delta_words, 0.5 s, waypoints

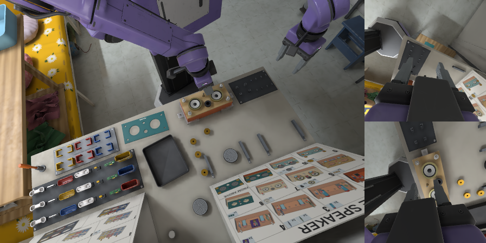R 29 562 355, 23 97 10, 25 4 -97, 43. L 314 544 416, 0 100 0, 58 0 -81, 63. Base. Camera 685, -10 93 36, 99 11 0

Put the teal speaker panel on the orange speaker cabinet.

R left 110 down 10 near 70 tipaway 1 cw 40 tipleft 9 open 37 L right 0 tipaway 0 B500500501
